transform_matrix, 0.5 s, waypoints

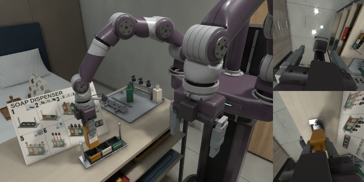R 505 -353 171, 0 0 -100, -7 -100 0, 48. L 468 122 383, 0 0 -100, 0 -100 0, 94. Base. Camera 795 290 692, -60 -66 -45, -73 69 -4
right matrix: 0.997 -0.074 -0.005 0.505 -0.074 -0.997 0.001 -0.353 -0.005 0.000 -1.000 0.171; gripper: 0.048
left matrix: 1.000 0.000 -0.002 0.468 0.000 -1.000 0.001 0.122 -0.002 -0.001 -1.000 0.383; gripper: 0.094
base: 0.000 0.000 0.000

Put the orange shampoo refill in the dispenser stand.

right matrix: 0.997 -0.079 -0.002 0.514 -0.079 -0.997 0.004 -0.351 -0.002 -0.004 -1.000 0.153; gripper: 0.038
left matrix: 1.000 0.000 -0.001 0.468 0.000 -1.000 0.000 0.122 -0.001 0.000 -1.000 0.383
